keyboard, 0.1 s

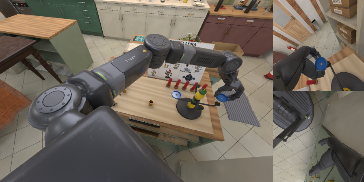R 245 724 -245, -47 48 -74, 42 86 30, 96, tips 15 -12 123, 24 105 124, 6 106 125, -10 40 66, -21 39 60. L 464 453 301, 0 100 0, -97 0 24, 49, tips 16 -14 124, 24 -78 126, 6 -77 125, -10 -43 56, -22 -42 51. Base. Head 44 53. Camera 1458, 0 80 60, 100 0 0

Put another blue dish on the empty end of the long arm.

L> a1 f4 s3 x15
